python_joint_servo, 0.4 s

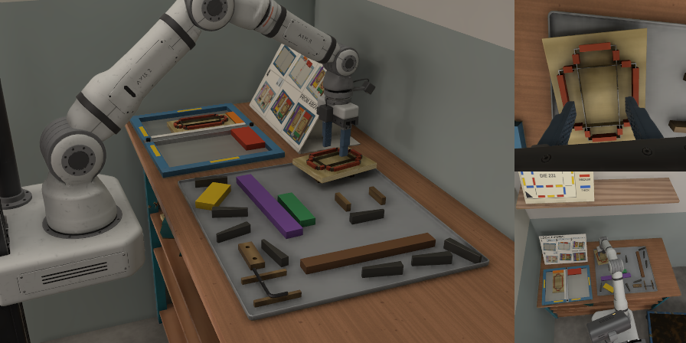R joints -4 43 78 0 59 -3, 696 40 79, -1 0 -100, 12 -99 0, 60. Torso joints 447. Base. Camera -35 -1199 692, 35 83 -43, 92 -39 -1
arm.servo_j([-0.063, 0.757, 1.358, -0.001, 1.033, -0.056])
arm.gripper.move(0.060)
torso.move(0.447)
base.move(0.000, 0.000, 0.000)

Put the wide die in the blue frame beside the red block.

arm.servo_j([-0.063, 0.788, 1.374, -0.001, 0.988, -0.064])
